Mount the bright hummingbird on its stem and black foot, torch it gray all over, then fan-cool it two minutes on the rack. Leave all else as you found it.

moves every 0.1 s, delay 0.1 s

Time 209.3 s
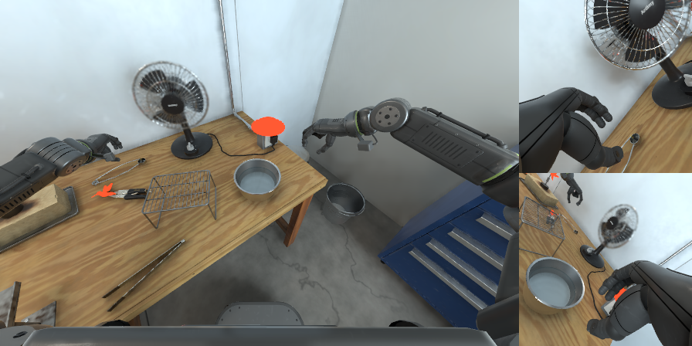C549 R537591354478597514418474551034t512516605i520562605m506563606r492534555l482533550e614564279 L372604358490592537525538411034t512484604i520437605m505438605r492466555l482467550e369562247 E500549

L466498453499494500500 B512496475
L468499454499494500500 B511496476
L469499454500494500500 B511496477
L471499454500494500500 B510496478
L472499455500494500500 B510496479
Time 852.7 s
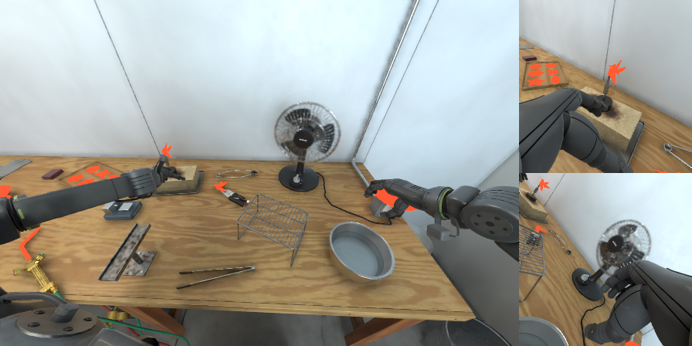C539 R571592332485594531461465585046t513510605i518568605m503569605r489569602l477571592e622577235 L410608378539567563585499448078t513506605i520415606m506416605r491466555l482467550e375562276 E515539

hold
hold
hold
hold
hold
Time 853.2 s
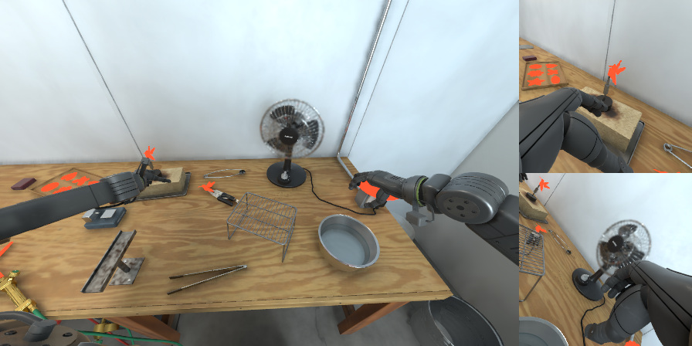C539 R566592335484594531457465583046t513510605i518568605m503569605r489569602l477571592e622577241 L403608374536567565588499452078t513506605i520415606m506416605r491466555l482467550e373561270 E513539

L492501501
L483504504
L470508508
L459511512
L452512514
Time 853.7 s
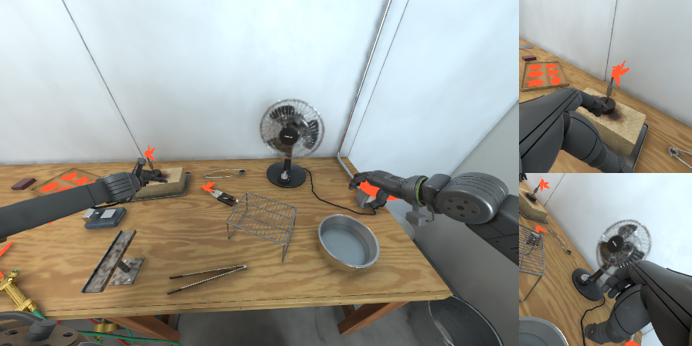C539 R566592335484594531457465583046t513510605i518568605m503569605r489569602l477571592e622577241 L398610376536567565588499452078t513506605i520415606m506416605r491466555l482467550e373561270 E513539

L448513515
L447514515
L447514515
L448515517501500501500
L451516519
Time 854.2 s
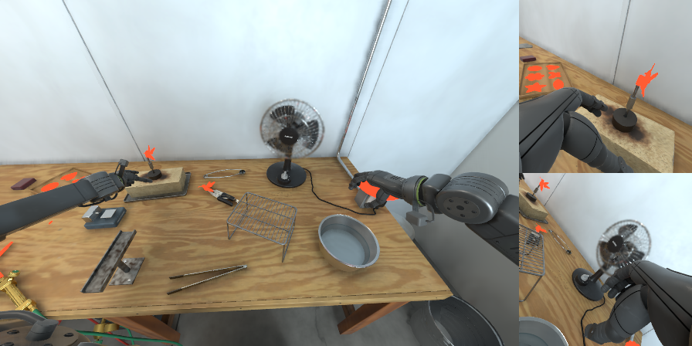C539 R566592335484594531457465583046t513510605i518568605m503569605r489569602l477571592e622577241 L378615382537567565587499452078t513506605i520415606m506416605r491466555l482467550e374564270 E513539

L463522525
L478527530
L494527530
L504524526
L507515517
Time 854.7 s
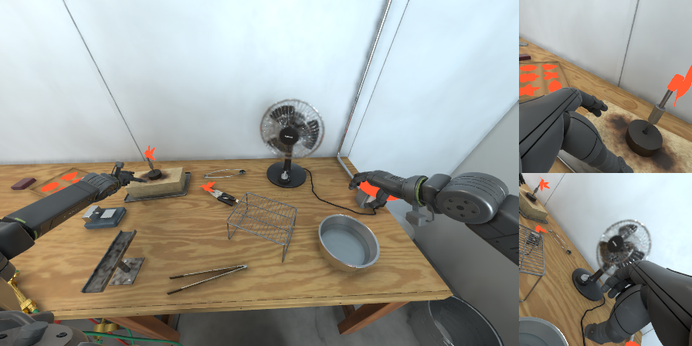C539 R567592335484594531457466583046t513510605i518568605m503569605r489569602l477571592e622577241 L367624392536567565587500451078t513506605i520415606m506416605r491466555l482467550e379576278 E513539

hold
hold
hold
hold
hold
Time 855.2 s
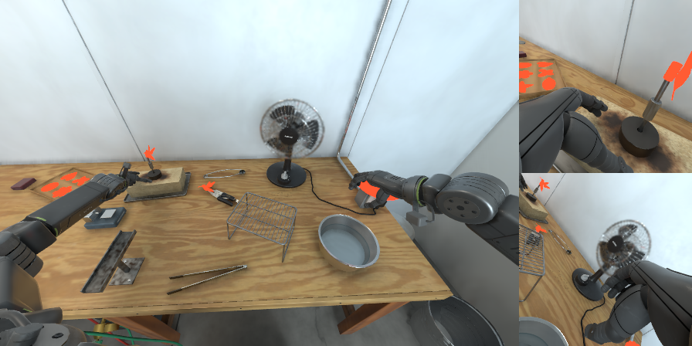C539 R566592335484594531457465583046t513510605i518568605m503569605r489569602l477571592e622577241 L368627395536567565587500452078t513506605i520415606m506416605r491466555l482467550e382582282 E513539

L503501503
L506502508
L510505514
L513506519
L514506521
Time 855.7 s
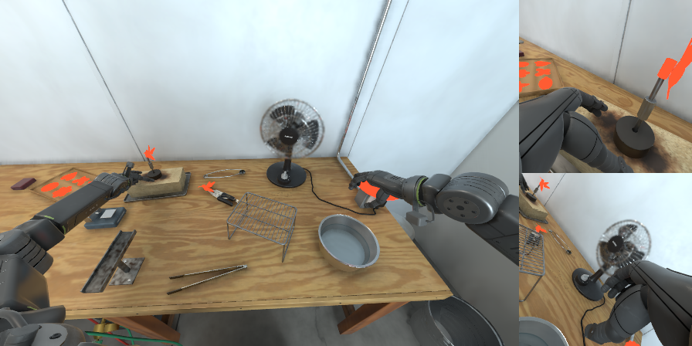C539 R566592335484594531457466583046t513510605i518568605m503569605r489569602l477571592e622577241 L370629398536567565588500452078t513506605i520415606m506416605r491466555l482467550e384583284 E513539

L513504520
L511502516
L508501512
L505500507
hold
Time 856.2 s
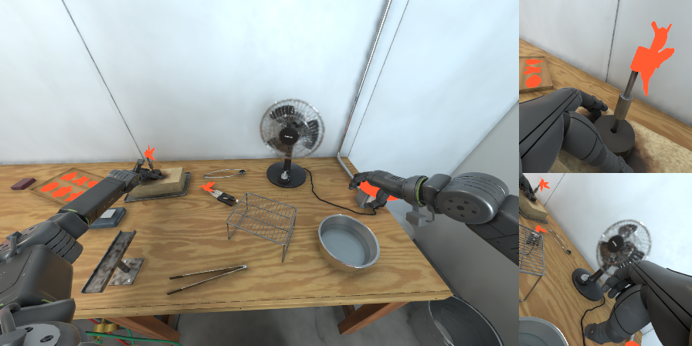C539 R566592335484594531457465583046t513510605i518568605m503569605r489569602l477571592e622577241 L374631405536567565587500452078t513506605i520415606m506416605r491466555l482467550e391587292 E513539

hold
hold
hold
Lt500495500i500503500m500505500
hold
